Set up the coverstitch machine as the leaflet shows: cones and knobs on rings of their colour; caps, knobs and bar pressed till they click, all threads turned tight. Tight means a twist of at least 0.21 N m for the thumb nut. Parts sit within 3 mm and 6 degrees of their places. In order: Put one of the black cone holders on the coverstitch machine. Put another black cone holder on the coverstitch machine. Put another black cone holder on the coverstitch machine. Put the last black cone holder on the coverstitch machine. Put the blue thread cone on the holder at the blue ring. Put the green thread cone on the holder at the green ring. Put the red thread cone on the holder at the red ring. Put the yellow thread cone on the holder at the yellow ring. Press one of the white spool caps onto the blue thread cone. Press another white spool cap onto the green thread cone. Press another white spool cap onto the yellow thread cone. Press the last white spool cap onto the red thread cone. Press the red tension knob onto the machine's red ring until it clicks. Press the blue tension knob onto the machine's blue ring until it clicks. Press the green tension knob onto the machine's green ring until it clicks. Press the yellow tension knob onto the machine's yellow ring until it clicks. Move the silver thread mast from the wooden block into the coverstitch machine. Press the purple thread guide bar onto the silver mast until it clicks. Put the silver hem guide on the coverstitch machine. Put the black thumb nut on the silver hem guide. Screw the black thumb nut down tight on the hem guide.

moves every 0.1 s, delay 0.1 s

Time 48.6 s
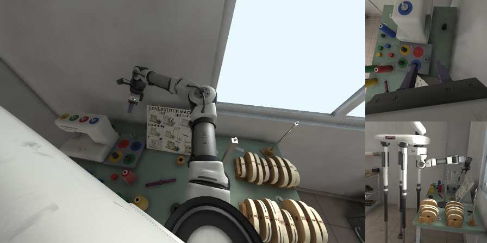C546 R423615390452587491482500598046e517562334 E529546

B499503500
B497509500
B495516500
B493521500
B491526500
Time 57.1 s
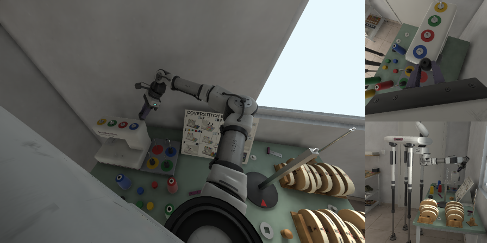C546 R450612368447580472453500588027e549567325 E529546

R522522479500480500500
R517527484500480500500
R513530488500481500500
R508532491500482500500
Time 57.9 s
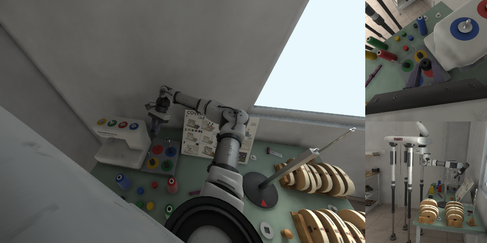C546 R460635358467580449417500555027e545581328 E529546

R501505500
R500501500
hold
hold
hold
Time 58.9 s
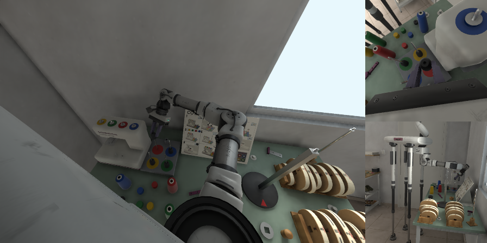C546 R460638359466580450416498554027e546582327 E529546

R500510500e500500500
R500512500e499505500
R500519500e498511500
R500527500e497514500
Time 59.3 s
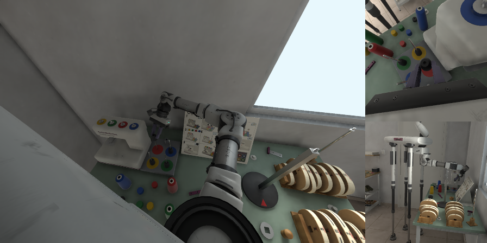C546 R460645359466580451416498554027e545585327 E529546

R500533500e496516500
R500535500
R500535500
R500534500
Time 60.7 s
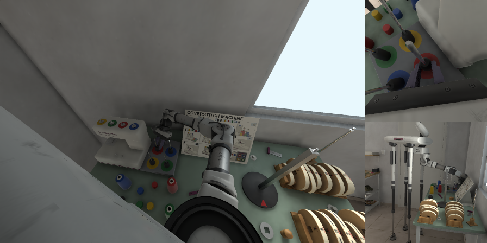C546 R460672359466580451416498554027e541599327 E529546

hold
hold
hold
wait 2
R500488500
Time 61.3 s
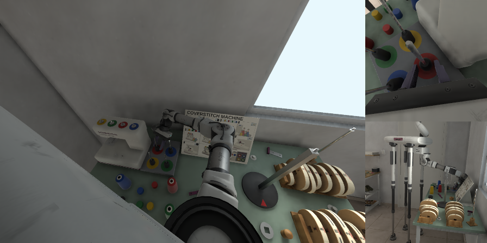C546 R460672359466580451416498554041e541599327 E529546

R500475500500501500500
R500463499500502500500
R499455498501503499500
R499454495502503498500
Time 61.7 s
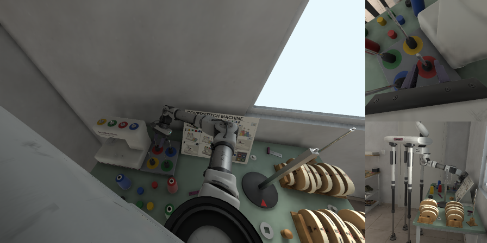C546 R460659359465580452417498556041e545592326 E529546

R499458490503502498500e513469498
R498467485505500497500e510472498
R497476481506499495522e509474497
R494482472508500493500
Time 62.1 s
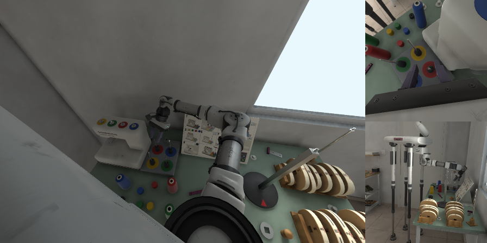C546 R459643354468585458418498557041e550579325 E529546

R492486463510501492500
R488489459511502492500
R484495457511502491500
R478501458511501491500
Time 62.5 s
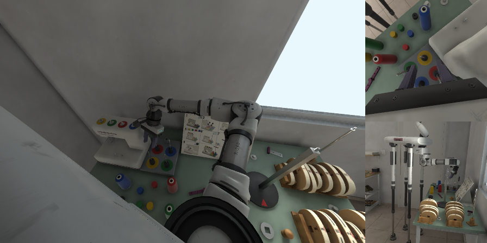C546 R455636338478594473419499559063e550564325 E529546

R474506461510500492500
R470509465509499493500
R467511468508499493500
R465513470507499494500
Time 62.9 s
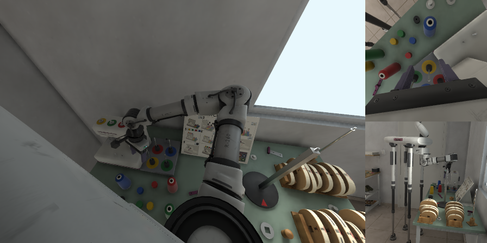C546 R442639321490599488419499558063e531555330 E529546

R465514471507499495500
R467514474506499495500
R470513478505498496500
R479511485503497498500
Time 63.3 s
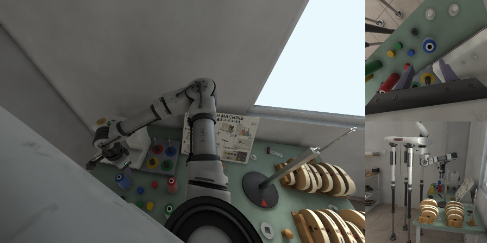C546 R429645311498600497418500557063e512555332 E529546

R489508492502497499500
R496504497
R498501499
hold
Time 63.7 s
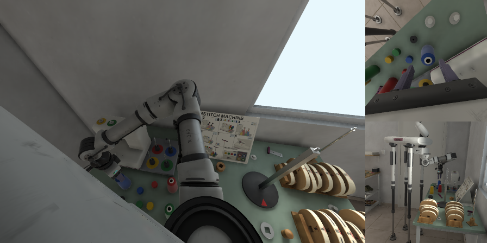C546 R423648306501600500416500555063e502556333 E529546

hold
R500500500
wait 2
R498511502
R497523504500499501500
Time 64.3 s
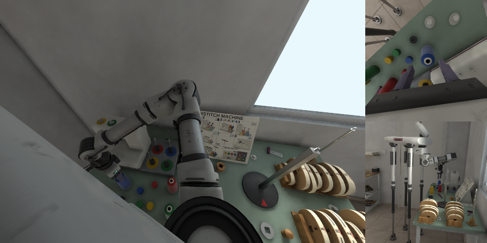C546 R422649306500600500416500555063e501557333 E529546

R498532502
R499534501
R499529500
R500520500
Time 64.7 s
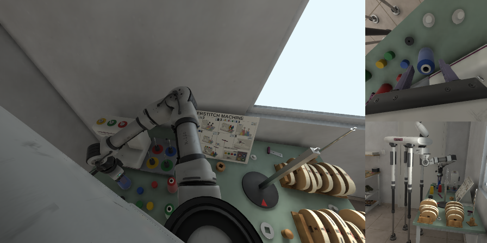C546 R422662308500600500416500554063e498566334 E529546

R500509500500500500500
R500502499
hold
R500500500500500500476
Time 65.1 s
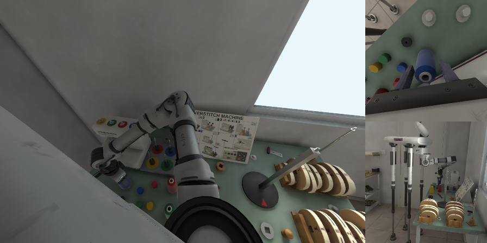C546 R422666307500600500416500554063e498567334 E529546

hold
hold
hold
hold
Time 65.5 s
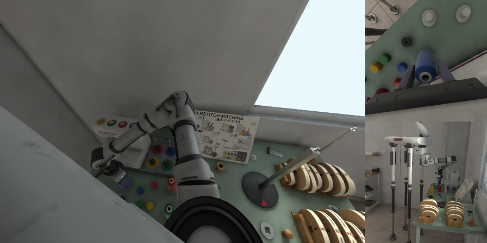C546 R422666307500600500416500554046e498567334 E529546

hold
R500500500500500500493
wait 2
R500489500
R500478500
R501476501
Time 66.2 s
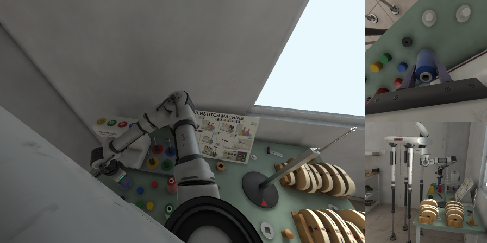C546 R422663307500600500416500554046e499564334 E529546

R504478504
R509474509
R515468515
R520463520
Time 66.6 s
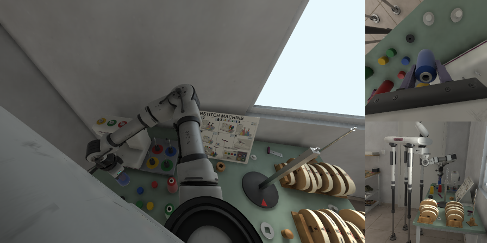C546 R424652310500600500416500554046e506557333 E529546

R523461522
R524462524
R525463525e536488493
R527466526e539499494
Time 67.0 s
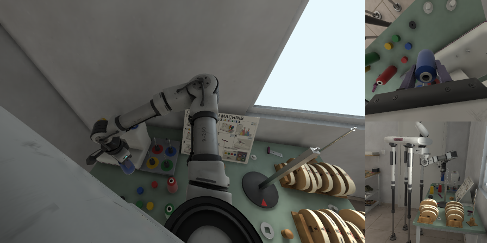C546 R433637318499600500416500554046e518550331 E529546

R530470528e539497491
R534477529e538495488
R537482529
R540489530
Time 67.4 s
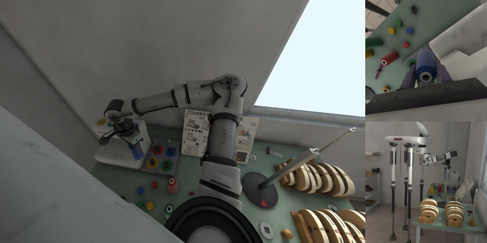C546 R449624332500600499416500554046e539549325 E529546

R541494530
R542499529
R542502529
R539504527501500500500
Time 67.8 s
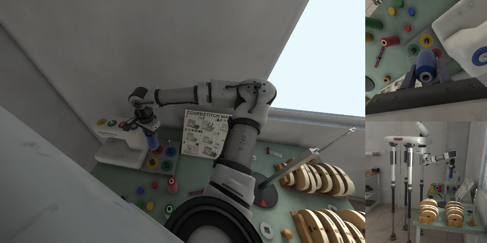C546 R467622345500600499416500554046e554550318 E529546

R535505524
R525505517
R514505510
R506503505
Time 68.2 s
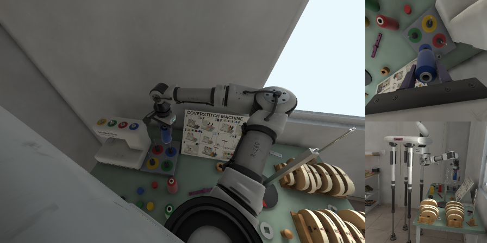C546 R480624353500600500416500554046e561553315 E529546

R502501502500501500500
R501500500
hold
hold
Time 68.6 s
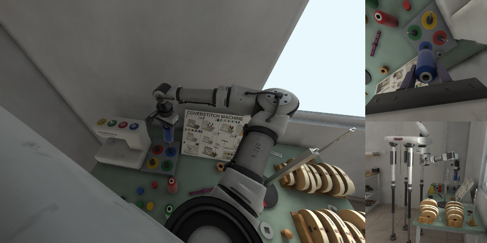C546 R482624354500600500416500555046e561553314 E529546

hold
hold
R500512500
R501525500500500499500
R501535500
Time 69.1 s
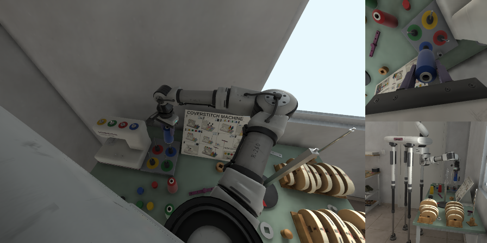C546 R482630354500600500416501555046e561555315 E529546

R500539500
R500539500
R500536500
R500530499
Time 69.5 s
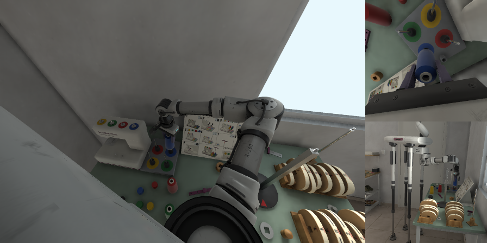C546 R482647355501600500416501554046e560564318 E529546

R500524499
R500520500
R500519500
R500516500
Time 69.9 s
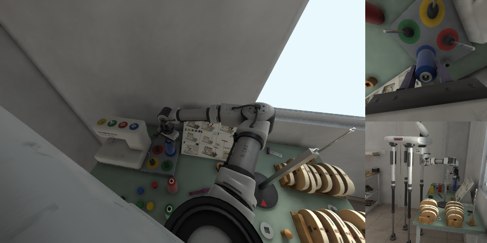C546 R482657354501600500416501554046e559569320 E529546

R500511500
R500505500
hold
hold
R499500499
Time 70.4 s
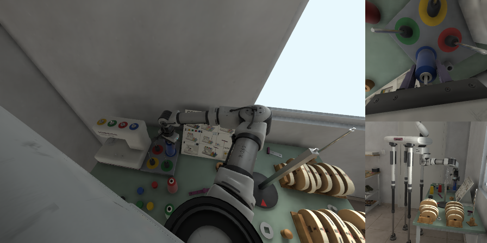C546 R482660355501600500416501554046e559571320 E529546

R498501498500500500514
hold
hold
hold
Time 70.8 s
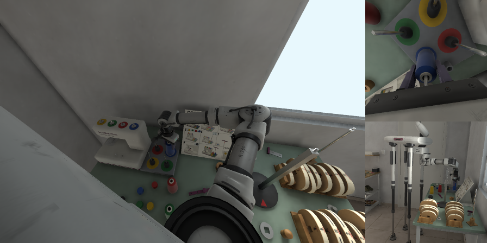C546 R482660354501600500416501554046e559571320 E529546

hold
hold
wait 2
R500489500
R500477499
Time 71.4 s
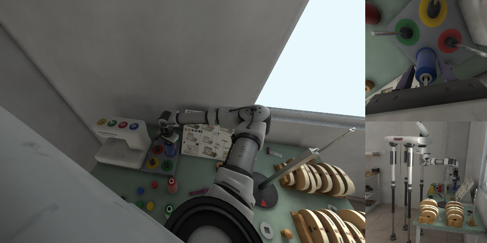C546 R482659354501600500416501554060e559570320 E529546

R497472496500499500500
R493472491500498500500
R487471484
R481470477500499500503
